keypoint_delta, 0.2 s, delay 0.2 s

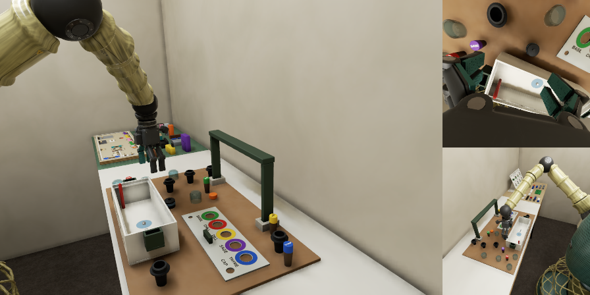R -267 376 1000, -1 100 -2, 54 -2 -84, 112. Base. Camera 538, -1 30 95, 100 5 0

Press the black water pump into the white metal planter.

R528517490522499467479500534 B500500500
